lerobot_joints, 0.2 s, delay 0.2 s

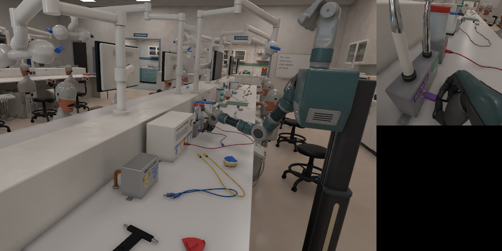R joints 24 19 21 69 -18 -58 80, 608 -532 899, 51 0 -86, 1 -100 0, 0, tips 17 36 107, 19 53 109, 7 45 63, -10 43 56, -22 42 51. Torso joints 817. Base. Camera 275 1011 1385, 26 -93 -27, -96 -29 6
{"j1.pos": 24.3, "j2.pos": 18.9, "j3.pos": 21.0, "j4.pos": 68.8, "j5.pos": -17.7, "j6.pos": -58.2, "j7.pos": 79.6, "grip.pos": 0, "thumb_x.pos": 16.8, "thumb_y.pos": 36.0, "thumb_z.pos": 106.6, "index_x.pos": 18.8, "index_y.pos": 52.9, "index_z.pos": 108.6, "middle_x.pos": 6.8, "middle_y.pos": 45.3, "middle_z.pos": 62.7, "ring_x.pos": -9.9, "ring_y.pos": 43.0, "ring_z.pos": 56.3, "little_x.pos": -22.1, "little_y.pos": 41.9, "little_z.pos": 50.9, "t1.pos": 816.8, "forward.pos": 0.0, "left.pos": 0.0, "turn_left.pos": 0.0}

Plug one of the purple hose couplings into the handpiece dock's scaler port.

{"j1.pos": 28.1, "j2.pos": 18.3, "j3.pos": 19.5, "j4.pos": 64.8, "j5.pos": -19.7, "j6.pos": -57.3, "j7.pos": 80.9, "grip.pos": 0, "thumb_x.pos": 18.1, "thumb_y.pos": 43.7, "thumb_z.pos": 102.8, "index_x.pos": 20.3, "index_y.pos": 44.7, "index_z.pos": 103.7, "middle_x.pos": 6.8, "middle_y.pos": 45.4, "middle_z.pos": 62.6, "ring_x.pos": -10.0, "ring_y.pos": 43.1, "ring_z.pos": 56.2, "little_x.pos": -21.7, "little_y.pos": 41.9, "little_z.pos": 50.7, "t1.pos": 816.9, "forward.pos": -0.3, "left.pos": 0.0, "turn_left.pos": -0.2}
